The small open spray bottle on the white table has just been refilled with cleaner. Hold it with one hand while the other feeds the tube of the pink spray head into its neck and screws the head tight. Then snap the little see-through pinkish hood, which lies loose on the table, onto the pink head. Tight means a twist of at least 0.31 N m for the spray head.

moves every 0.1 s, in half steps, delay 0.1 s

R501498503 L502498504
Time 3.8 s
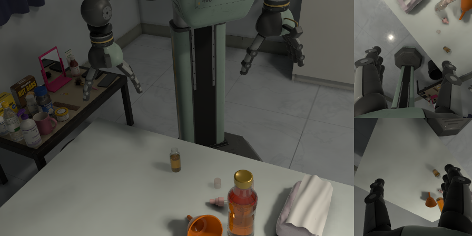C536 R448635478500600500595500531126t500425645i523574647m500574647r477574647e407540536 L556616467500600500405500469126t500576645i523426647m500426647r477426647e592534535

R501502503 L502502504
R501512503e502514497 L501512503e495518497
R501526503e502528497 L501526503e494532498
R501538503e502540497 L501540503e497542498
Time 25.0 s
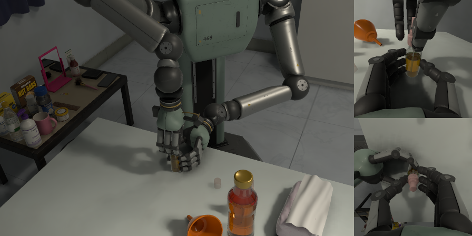C536 R490677464500600500461500408025t500477645i523518646m500520647r477518647e438571507 L490694466443512419418500557026t500522644i523478646m500478646r477478646e603689553

Rt500528487i500486495m500485495r500486495
R501498503500508500500t500523489m500483494
R500498500500544500500t500518492i500494498m500479493r500494498
R500498500500584500500t500511496i500500501m500483495r500500501
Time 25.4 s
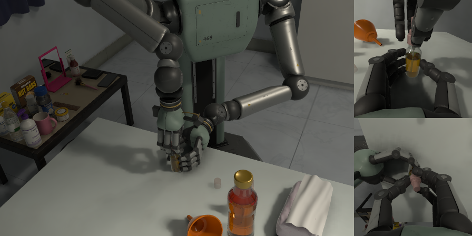C536 R490677464500600500459500409018t500487642i523506642m500523647r477506642e438571507 L490694465443512419418500557026t500522644i523478647m500478647r477478646e603689552

R499498502500602500500t500506498i500504502m500485496r500504502e486522491
R499498502500608500500t500502500i500506503m500487497r500506503
R499500502500610500500t500501500i500507503m500489498r500507503
R499500502500608500500t500501500i500506502m500491498r500506502
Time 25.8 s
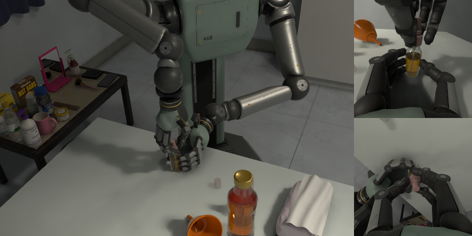C536 R490677464500600500410500456019t500485643i523507643m500522647r477508643e435574506 L490694466443512419418501557026t500522644i523478647m500478646r477478646e603689552

R501498503500604500500t500501500i500505502m500494499r500505502e492520490
R501500503502606501500t500501500
R501500503503608499500t500501500i500503501m500496499r500503501
R501498503500606500500t500500499
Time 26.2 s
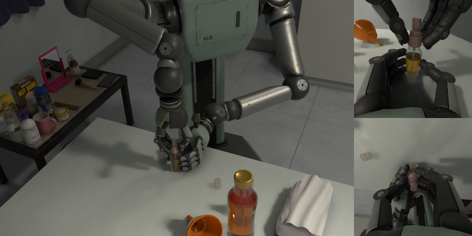C536 R490677463500600499403500526020t500482645i523513645m500520647r477513646e434578504 L490694466443512419418501557026t500522644i523478647m500478646r477478647e603689553

R500500504500606500500e493518493
R502500504500608500500t500501499m500497499r500501500
R501500503500606500500t500503500m500496499
R501500503500606500500t500506498i500498499m500495498r500498499e497516493
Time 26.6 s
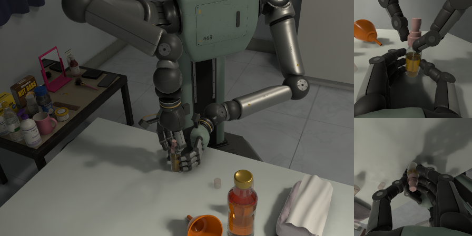C536 R490678464500600500451500587021t500480645i523515646m500519647r477515646e432581503 L490694466443512419418500557026t500522644i523478647m500478646r477478647e603689553

R501498503502608501500t500510497i500496499m500493498r500496499e504502498
R501498503502606501500t500511497
R503498502500608500500t500509497m500493498
R502500501500608500500t500507498i500499500m500493498
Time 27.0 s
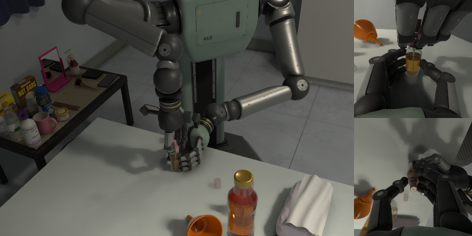C536 R490678464500600500538500592019t500482644i523513645m500519647r477513645e432582503 L490694466443512419418500557026t500522644i523478647m500478646r477478647e603689553

R501500503500606500500t500504499i500501500m500494498r500501500e504494500
R501498503500606500500t500502499i500502500r500502500
R502498504500608500500t500501500i500503501m500495499r500503501
R502500501500606500500t500501500m500496499e502502497
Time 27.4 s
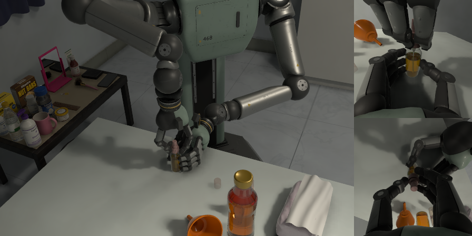C536 R490678464500600500593500536020t500482645i523512645m500520647r477513645e432582503 L490694466443512419418500557026t500522644i523478647m500478647r477478647e603689553

R502498501500606500500m500495499
R501498503500608500500
R501500503500608500500m500496499
R501500503500608500500t500502499i500501500m500497499r500501500e506496499
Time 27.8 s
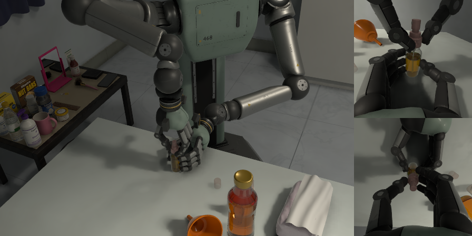C536 R490678464500600500591500459021t500480645i523514646m500519647r477515646e431582503 L490694466443512419418500557026t500522644i523478647m500478647r477478647e603689553

R502500501500610500500
R501498503500606500500t500501499
R501498503500588500500
R501500503500570500500t500504499i500499500m500495499r500499500
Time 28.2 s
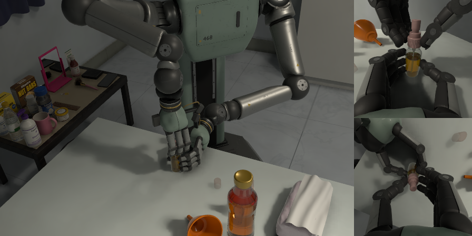C536 R490678464500600500534500406021t500480645i523515646m500519647r477515646e431582503 L490694466443512419418500557026t500522644i523478647m500478647r477478647e603689553

R502500501500564500500t500507498i500498499m500494498r500498499e492526490
R502498501500546500500t500503499i500499500m500497499r500499500e487540487
R499498502500522500500t500499500i500501500m500501500r500501500
hold
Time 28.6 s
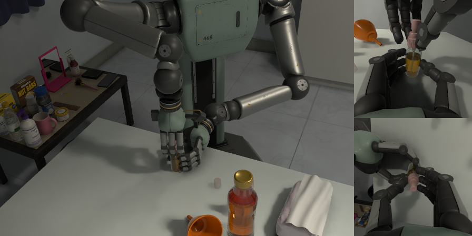C536 R490678464500600500488500401020t500481645i523514646m500519647r477514646e429587501 L490694466443512419418500557026t500522644i523478647m500478647r477478647e603689553

Rt500498500i500502500m500501500r500502500
Rt500498500i500502500m500501500r500502500
Rt500497500i500503500m500502500r500503500
Rt500494500i500507500m500505500r500507500
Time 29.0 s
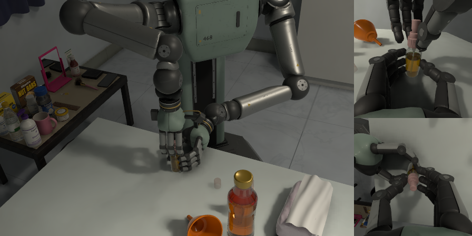C536 R490678464500600500485500401024t500479645i523516646m500521647r477516646e429588501 L490694466443512419418500557026t500522644i523478647m500478647r477478647e603689553

Rt500494500i500509500m500506499r500509500
hold
Rm500502499
hold
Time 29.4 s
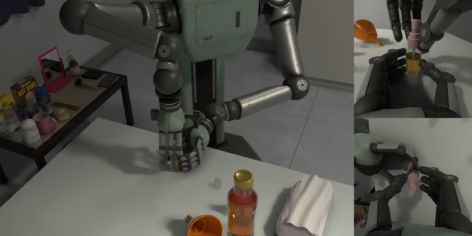C536 R490678464500600500486500401034t500473645i523524646m500526647r477524646e429588501 L490694466443512419418500557026t500522644i523478647m500478647r477478647e603689553

hold
R503498502500472500500e510482504
R503498502500428500500e520456510
R501498503500402500500
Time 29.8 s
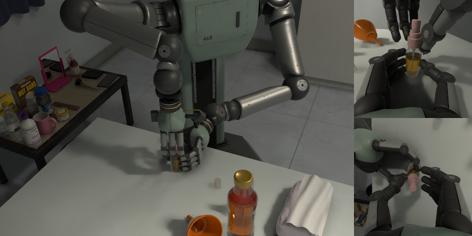C536 R490678463500600500501500400036t500472645i523525646m500526646r477526646e430587502 L490694466443512419418500557026t500522644i523478647m500478647r477478647e603689553

R501498503498394499500
R501500503498392499500
R501496503500392500500
R501496503499392502500e506496499
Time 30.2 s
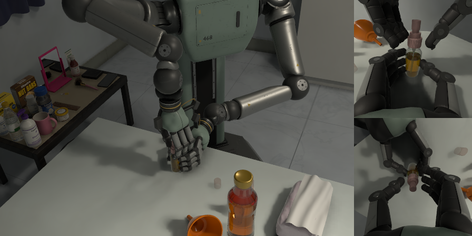C536 R490678464500600500572500431036t500472645i523525646m500526646r477526646e432580504 L490694466443512419418500557026t500522644i523478647m500478647r477478647e603689553

R502498501498392499500
R501500503500394500500 Lt500473488i500517494
R501498503500394500500
R501498503500392500500
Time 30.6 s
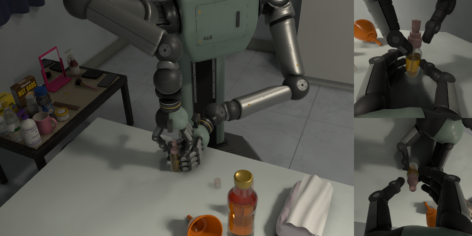C536 R490678464500600500600500503036t500472645i523525646m500526646r477526646e433578504 L490694466443512419418500557026t500522644i523478647m500478647r477478647e603689553

R502496501498390499500e510488504
R502498501498394499500
R501498503497394501500e509492501
R501496503497392501500e502504497
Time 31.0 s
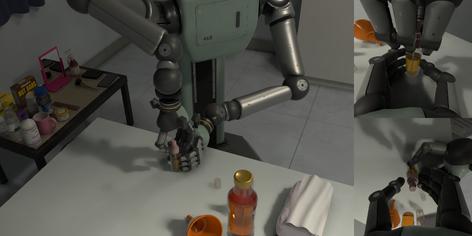C536 R490678464500600500566500575036t500472645i523525646m500526646r477526646e435575505 L490694466443512419418500557026t500522644i523478647m500478647r477478647e603689553

R501498503500394500500
R500500500500394500500e508494498
R502498501499394502500e504498498
R502498504500394500500e498508496
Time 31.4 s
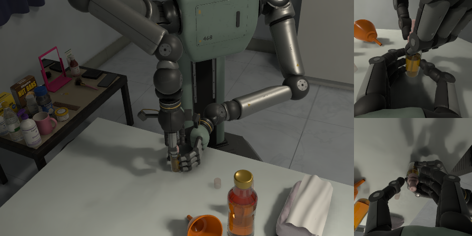C536 R490678463500600500502500600036t500472645i523525646m500526646r477526646e436574506 L490694465443512419418500557026t500522644i523478647m500478647r477478647e603689553

R501498503500394500500e495510497
R499498502498394499500
R502498501498392499500e506492502
R503496502499394502500e503502495
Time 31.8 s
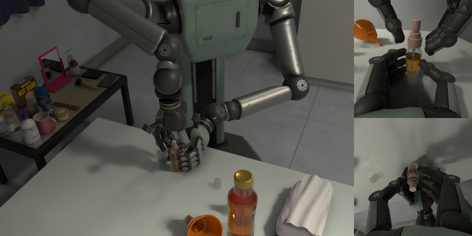C536 R490678463500600500423500564036t500472645i523525646m500526646r477526646e435575505 L490694465443512419418500557026t500522644i523478647m500478647r477478647e603689553

R501498503499394502500
R499498502500394500500e503496499
R501496503498394499500e497506498
R502498504498392499500
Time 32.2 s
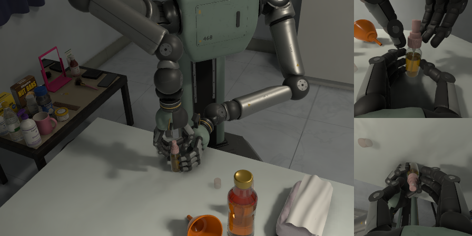C536 R490678463500600500401500489036t500472645i523525646m500526646r477526646e436574505 L490694466443512419418500557026t500522644i523478647m500478647r477478647e603689553

R501500503500392500500e507494500
R502498501500394500500
R502498501500394500500
R501496503500422500500
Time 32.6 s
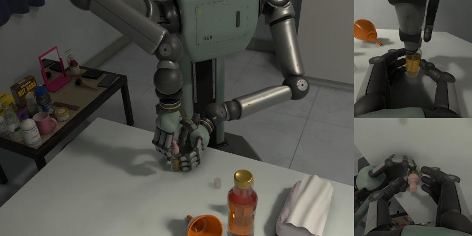C536 R490678463500600500439500421036t500472645i523525646m500526646r477526646e437573506 L490694465443512419418500557026t500522644i523478647m500478647r477478647e603689553

R501496503500466500500
hold
hold
R494500510
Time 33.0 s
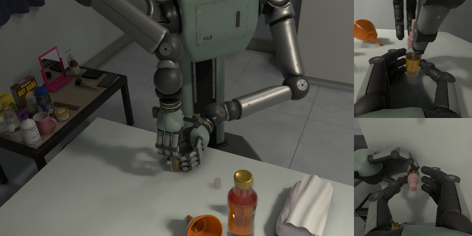C536 R490678464500600500461500408036t500472645i523525646m500526646r477526646e438570507 L490694466443512419418500557026t500522644i523478647m500478647r477478647e603689553

R488500516t500501500m500499500r500499500e480508506
R490498512t500505500i500496500m500496500r500496500
hold
R502498504t500505500m500496500r500496500
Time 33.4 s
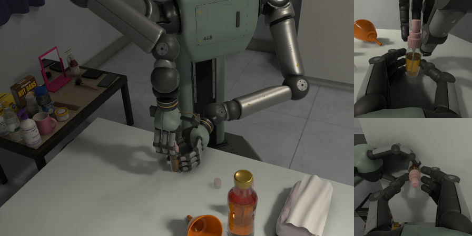C536 R488678465500600500461500408032t500474645i523524646m500524646r477524646e436572508 L490694466443512419418500557026t500522644i523478647m500478647r477478647e603689553

Rt500505500i500496500m500496500r500496500
R501498503t500505500m500496500
Rt500505500i500496500m500501500r500496500
Rt500505500r500496500
